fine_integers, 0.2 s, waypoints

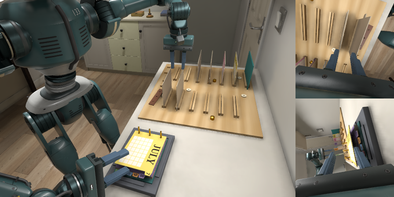R 472 -124 72, 19 96 -18, 7 -20 -98, 51. L 369 314 160, 1 -1 -100, -93 -37 0, 32. Base. Camera 768 -346 521, -54 62 -56, 78 63 -6
47249,-12408,7220,-17582,790,-2196,5139,36919,31429,16017,26008,-17589,127,3229,0,0,0

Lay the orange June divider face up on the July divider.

47631,-14888,7735,-17571,765,-2207,5139,36937,31411,16024,25983,-17655,115,3229,-5,10,1
